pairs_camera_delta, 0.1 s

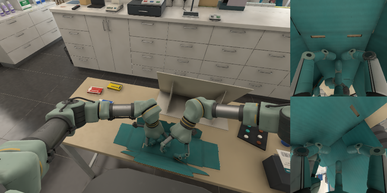R 104 247 626, -42 85 31, 1 34 -94, 44, tips 0 -30 132, 26 15 133, -26 15 133. L 56 224 712, 17 73 66, -23 -63 74, 15, tips 0 16 132, 13 -9 132, -12 -8 132. Base. Camera 668, 0 -70 -71

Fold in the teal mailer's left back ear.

R: position x=-2 y=+1 z=+1 rotation rx=+0.1 ry=-0.5 rz=-0.7 grip=-1 thumb thumb_x=+0 thumb_y=+1 thumb_z=+0 index index_x=+0 index_y=-1 index_z=+0 middle middle_x=+0 middle_y=+0 middle_z=+0 | L: position x=-2 y=+9 z=+8 rotation rx=-0.7 ry=-0.7 rz=-0.2 grip=-12 thumb thumb_x=+0 thumb_y=-4 thumb_z=-2 index index_x=-7 index_y=+5 index_z=-4 middle middle_x=+6 middle_y=+4 middle_z=-4 | base forward=+0 left=+0 turn_left=+0.0
